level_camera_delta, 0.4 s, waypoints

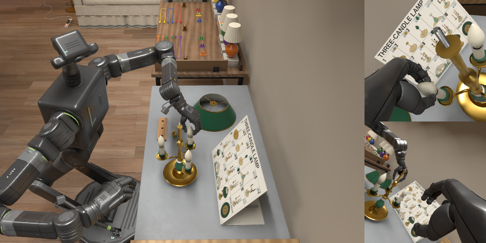R -193 857 556, 43 76 48, 51 -65 57, 49, tips 15 15 124, 24 79 125, 6 78 125, -10 40 66, -22 39 60. L 34 961 956, -1 100 1, -94 -2 34, 23, tips 19 -28 124, 24 -68 125, 6 -66 125, -10 -40 63, -21 -39 56. Base. Camera 1197, 0 69 73, 100 0 0

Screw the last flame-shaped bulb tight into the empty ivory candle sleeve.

R500500499t500500500i500500500m500500500r500500500l500500500 L500499500499523499484t493489497i499508498m500506498r500500496l500499497 B500500500
